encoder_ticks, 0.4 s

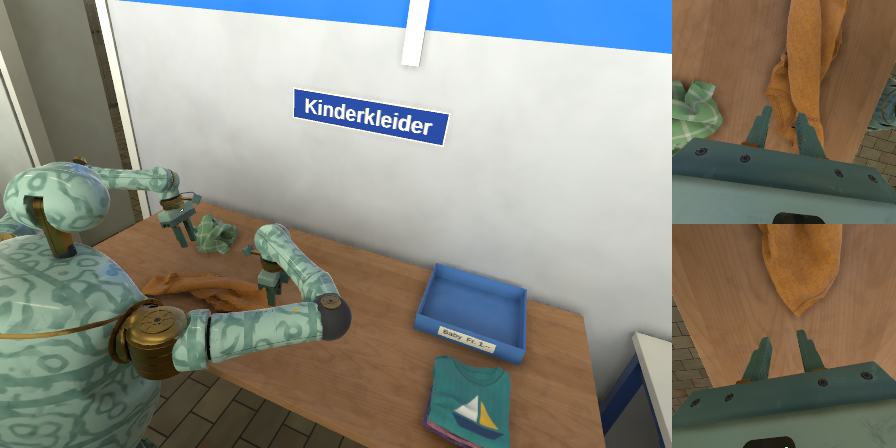R joints 102 54 -86 116 123 -108 -5, 483 -228 918, 8 4 -100, 98 20 9, 36. L joints 115 41 -100 97 135 -86 -6, 540 144 950, 0 -31 -95, -99 -10 3, 34. Torso joints 232. Base. Camera -220 -704 1665, 79 34 -51, 43 -90 6
3205,2664,1075,3372,3444,816,1995,36,3358,2518,909,3150,3580,1068,1976,34,232,0,0,2048

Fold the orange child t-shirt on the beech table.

3157,2632,1089,3347,3387,838,1894,36,3341,2378,877,3040,3593,1002,1953,34,232,0,0,2048
